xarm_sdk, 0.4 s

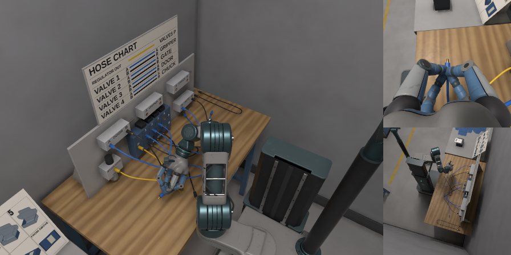R 42 -406 156, 68 -6 -73, -59 -65 -49, 5, tips 0 -11 153, 5 0 150, 0 13 154, -12 0 154. Base. Camera 557 41 1146, -62 -39 -69, -54 84 1
arm.set_servo_cartesian([41.9, -405.6, 155.6, -146.5, -28.2, -59.7])
arm.set_gripper_position(25)
arm.move_thumb(0.0, -11.0, 152.7)
arm.move_index(5.4, 0.0, 150.0)
arm.move_middle(0.0, 12.7, 154.2)
arm.move_ring(-11.9, 0.0, 153.8)
base.move(0.0, 0.0, 0.0)

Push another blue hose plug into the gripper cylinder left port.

arm.set_servo_cartesian([47.0, -455.4, 112.9, -148.9, -27.1, -64.8])
arm.set_gripper_position(0)
arm.move_thumb(0.0, 3.9, 143.6)
arm.move_index(-13.3, 0.0, 135.9)
arm.move_middle(0.0, -16.6, 133.2)
arm.move_ring(15.6, 0.0, 133.7)
base.move(-0.2, 0.0, 0.0)
